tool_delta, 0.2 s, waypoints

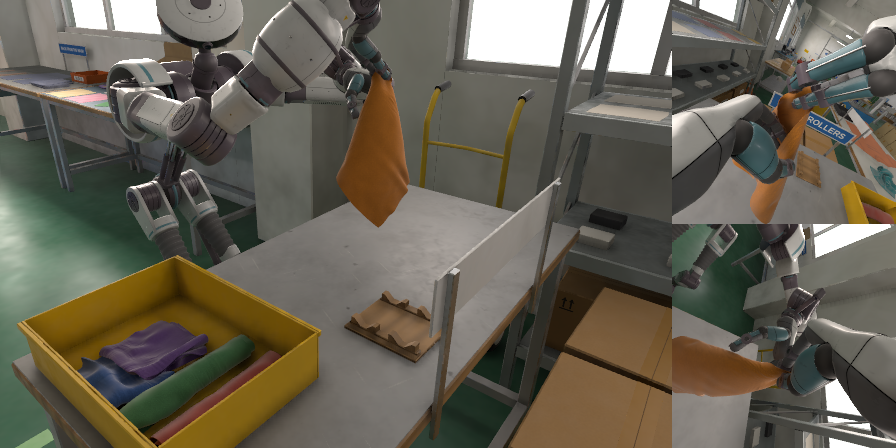R 112 162 1219, 57 79 22, -37 0 93, 0, tips 20 49 153, 32 60 154, 6 60 153. L 77 259 1224, -16 54 -83, -98 0 19, 30, tips 21 -33 153, 30 -83 154, 6 -83 154. Base. Camera 1465, 0 42 91, 100 -1 0

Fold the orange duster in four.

Rt505528488i497482491m501493496 L486501504495500502500t500500500i500501500m500500500 B500500500
